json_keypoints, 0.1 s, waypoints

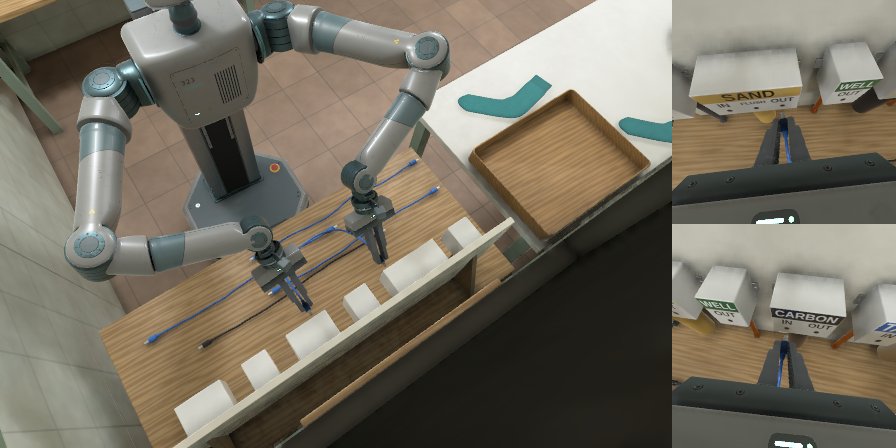R 731 -60 215, 62 13 -78, 9 -99 -9, 14. L 722 186 213, 59 -2 -81, 7 -99 8, 14. Base. Camera 989 -158 1396, -32 22 -92, 51 86 3
{"right": {"points": [656.9, -75.8, 308.0, 729.1, -43.3, 216.2, 732.3, -77.1, 213.1]}, "left": {"points": [651.1, 188.6, 309.5, 723.3, 169.2, 214.1, 720.8, 203.3, 211.4]}, "base": [0.0, 0.0, 0.000]}

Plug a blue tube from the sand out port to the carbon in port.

{"right": {"points": [673.2, -73.4, 308.5, 746.9, -48.8, 216.5, 748.5, -68.6, 214.6]}, "left": {"points": [669.2, 187.0, 309.6, 741.3, 176.2, 213.8, 739.6, 196.1, 212.3]}, "base": [-0.1, -0.4, -0.001]}
